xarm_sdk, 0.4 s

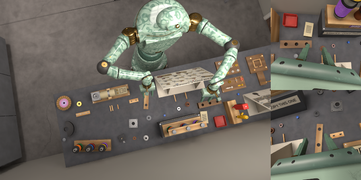R 526 -200 154, 54 -1 -84, -2 -100 -1, 56. L 664 207 197, 51 -12 -85, -22 -98 0, 43. Base. Camera 609 -329 1405, -12 3 -99, 23 97 1
right.set_servo_cartesian([526.0, -200.3, 154.3, -179.6, -32.5, -1.3])
right.set_gripper_position(435)
left.set_servo_cartesian([664.0, 207.2, 196.8, 179.9, -31.7, -12.7])
left.set_gripper_position(331)
base.move(0.0, 0.0, 0.0)

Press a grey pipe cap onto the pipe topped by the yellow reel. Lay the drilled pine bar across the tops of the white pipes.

right.set_servo_cartesian([520.4, -195.5, 79.2, -179.6, -32.2, -15.2])
left.set_servo_cartesian([698.8, 276.1, 183.9, 179.9, -31.8, -11.8])
base.move(-0.1, 0.0, 0.0)
